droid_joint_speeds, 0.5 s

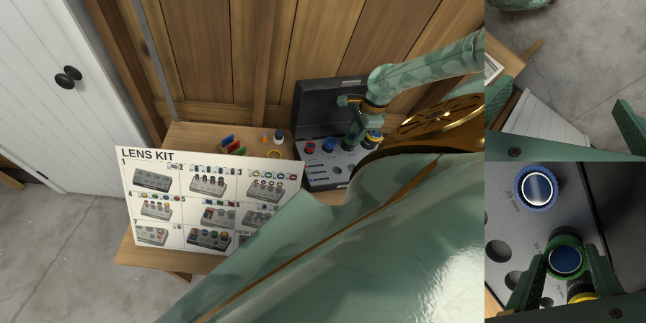R joints 36 99 -84 86 119 -48 125, 207 -648 897, 0 0 -100, 74 -67 0, 44. L joints 80 62 -66 127 139 -131 94, 362 269 1127, 0 1 -100, 30 95 0, 110. Torso joints 418. Base. Head -42 55. Camera 93 -46 1444, 43 -39 -82, -67 -74 0

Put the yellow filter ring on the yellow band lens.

[0.01, 0.07, 0.02, 0.08, -0.03, -0.01, -0.09, 0.50, -0.01, 0.01, 0.01, 0.00, -0.01, 0.01, -0.01, 0.00, 0.001, 0.000, 0.000, 0.000, 0.00, 0.00]
